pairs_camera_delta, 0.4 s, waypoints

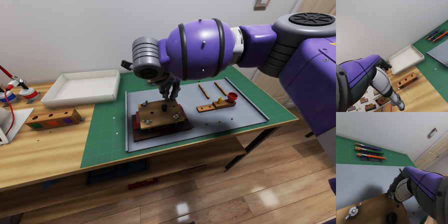R -3 -61 481, 0 66 75, 53 -64 56, 0, tips 11 39 124, 20 48 123, 3 60 125, -12 49 120. L -433 -87 203, 0 67 74, 24 72 -65, 96, tips 15 12 123, 21 -106 124, 4 -106 125, -13 -107 122. Base. Head -14 48. Camera 420, 0 -67 -74

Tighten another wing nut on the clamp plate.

R: position x=+3 y=-2 z=+4 rotation rx=-0.7 ry=+6.9 rz=+7.6 grip=-1 thumb thumb_x=+13 thumb_y=+35 thumb_z=-19 index index_x=-1 index_y=-9 index_z=-4 middle middle_x=+1 middle_y=-10 middle_z=-3 ring ring_x=+0 ring_y=-1 ring_z=+0 | L: position x=+0 y=-1 z=+1 | base forward=+0 left=+0 turn_left=+0.0
